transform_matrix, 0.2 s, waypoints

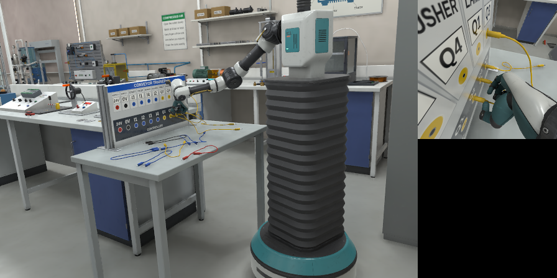R 340 -711 887, 31 -42 -85, -93 -30 -20, 9, tips 17 29 107, 18 64 108, 6 43 72, -10 41 62, -21 39 57. Base. Camera 1356 1169 1256, -54 -81 -25, -82 57 -6
matrix: 0.167 -0.934 0.315 0.340 -0.858 -0.295 -0.420 -0.711 0.485 -0.200 -0.851 0.887; gripper: 0.009; thumb: 0.017 0.029 0.107; index: 0.018 0.064 0.108; middle: 0.006 0.043 0.072; ring: -0.010 0.041 0.062; little: -0.021 0.039 0.057
base: 0.000 0.000 0.000

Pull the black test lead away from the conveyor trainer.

matrix: 0.167 -0.958 0.234 0.344 -0.830 -0.264 -0.491 -0.679 0.532 -0.112 -0.839 0.906; gripper: 0.008; thumb: 0.017 0.030 0.107; middle: 0.006 0.044 0.074; ring: -0.010 0.040 0.063; little: -0.021 0.039 0.058
